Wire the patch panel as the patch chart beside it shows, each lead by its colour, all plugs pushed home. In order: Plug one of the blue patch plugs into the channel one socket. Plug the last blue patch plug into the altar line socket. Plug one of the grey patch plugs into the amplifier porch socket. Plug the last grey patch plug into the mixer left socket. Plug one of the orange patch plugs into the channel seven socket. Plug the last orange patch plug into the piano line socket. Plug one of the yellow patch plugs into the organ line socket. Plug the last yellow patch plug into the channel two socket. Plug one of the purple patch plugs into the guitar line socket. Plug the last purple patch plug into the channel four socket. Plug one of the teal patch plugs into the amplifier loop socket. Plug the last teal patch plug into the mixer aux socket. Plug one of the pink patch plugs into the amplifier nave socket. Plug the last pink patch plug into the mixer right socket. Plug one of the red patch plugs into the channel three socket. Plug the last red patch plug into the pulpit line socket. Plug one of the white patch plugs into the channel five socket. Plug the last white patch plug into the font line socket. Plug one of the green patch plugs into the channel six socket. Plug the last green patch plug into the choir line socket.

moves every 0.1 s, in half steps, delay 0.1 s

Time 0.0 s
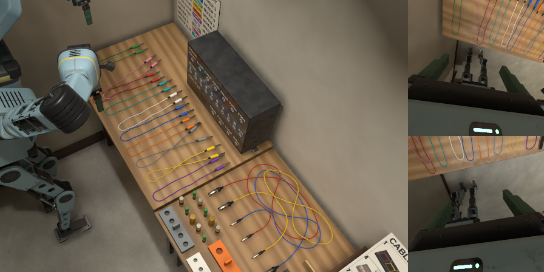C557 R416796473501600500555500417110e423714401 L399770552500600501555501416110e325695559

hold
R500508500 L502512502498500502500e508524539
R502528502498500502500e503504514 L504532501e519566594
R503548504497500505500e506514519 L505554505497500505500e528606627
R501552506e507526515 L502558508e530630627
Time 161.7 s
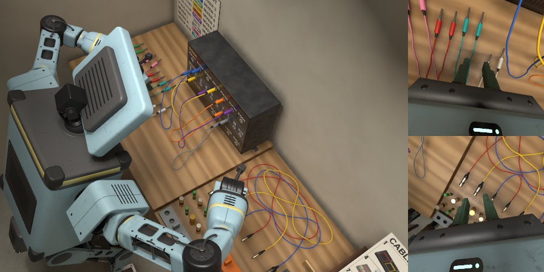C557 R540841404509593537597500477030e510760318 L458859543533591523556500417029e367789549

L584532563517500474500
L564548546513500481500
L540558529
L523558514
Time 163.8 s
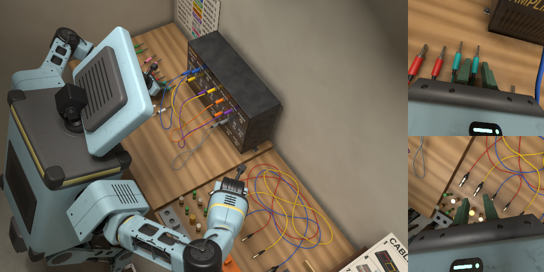C557 R540842404509593537597500477030e510759318 L476878554562569538552500415024e375804547

L500510500
L500512500
L500512500
L500512500
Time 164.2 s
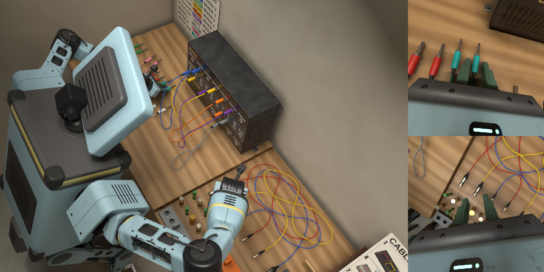C557 R540842404509593537597500477030e510759318 L476880554562569538552500415024e376805547

L500514500
L500500500
hold
hold
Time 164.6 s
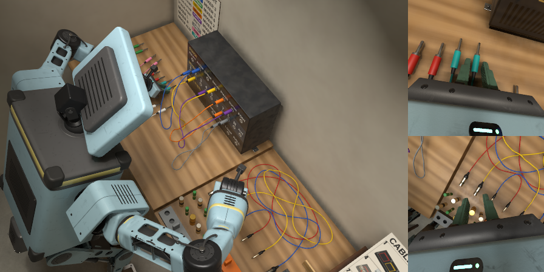C557 R540842404509593537597500477030e510760318 L476880554562569538552500415024e376805547

hold
hold
hold
L500500502500500500476
hold
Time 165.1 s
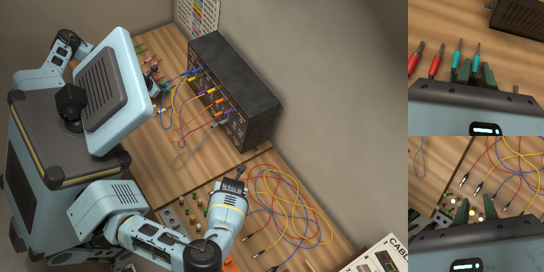C557 R540842404509593537597500477030e510759318 L476880554562569538552500415024e376805547

hold
hold
hold
hold
L479498486
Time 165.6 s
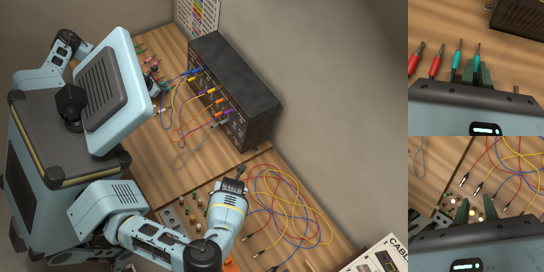C557 R540842404509593537597500477030e510759318 L476880554562569538552500415012e376805547

L458494474
L446490466
L447482468
L458460474
